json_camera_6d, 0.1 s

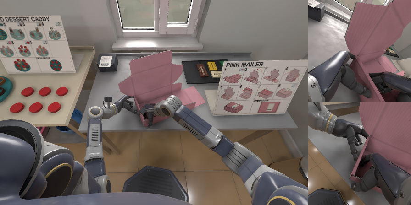R -42 93 705, -25 74 63, -39 -67 64, 67, tips 15 6 125, 21 87 126, 7 88 125, -9 40 66, -21 39 60. L -84 11 731, 91 22 35, 6 76 -64, 96, tips 15 19 119, 24 -106 124, 6 -106 126, -10 -40 66, -22 -39 60. Base. Head 10 57. Camera 1429, 0 -55 -83
{"right": {"position": [-0.042, 0.093, 0.705], "rotation": [-0.889, 0.084, -0.451, -0.386, -0.667, 0.637], "gripper": 0.067, "thumb": [0.015, 0.006, 0.125], "index": [0.021, 0.087, 0.126], "middle": [0.007, 0.088, 0.125], "ring": [-0.009, 0.040, 0.066], "little": [-0.021, 0.039, 0.060]}, "left": {"position": [-0.084, 0.011, 0.731], "rotation": [0.411, -0.609, -0.679, 0.063, 0.762, -0.645], "gripper": 0.096, "thumb": [0.015, 0.019, 0.119], "index": [0.024, -0.106, 0.124], "middle": [0.006, -0.106, 0.126], "ring": [-0.010, -0.040, 0.066], "little": [-0.022, -0.039, 0.060]}, "base": [0.000, 0.000, 0.000], "head": [0.182, 0.986]}

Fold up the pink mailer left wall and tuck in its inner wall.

{"right": {"position": [-0.047, 0.098, 0.705], "rotation": [-0.883, 0.090, -0.460, -0.400, -0.655, 0.641], "gripper": 0.066, "thumb": [0.016, 0.007, 0.125], "index": [0.025, 0.089, 0.125], "middle": [0.007, 0.088, 0.125], "ring": [-0.009, 0.041, 0.065], "little": [-0.021, 0.039, 0.060]}, "left": {"position": [-0.080, 0.013, 0.733], "rotation": [0.414, -0.609, -0.677, 0.075, 0.764, -0.641], "gripper": 0.094, "thumb": [0.018, 0.012, 0.122], "index": [0.023, -0.106, 0.124], "middle": [0.006, -0.106, 0.126], "ring": [-0.010, -0.041, 0.065], "little": [-0.021, -0.039, 0.059]}, "base": [0.000, 0.000, 0.000], "head": [0.182, 0.986]}
